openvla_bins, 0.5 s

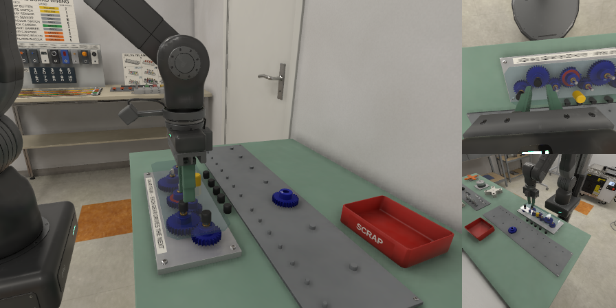R -81 66 513, -3 93 36, -33 -35 88, 29. Base. Camera 323, 3 -93 -35

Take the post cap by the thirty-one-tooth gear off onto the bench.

126 145 133 128 128 128 67 128 128 128
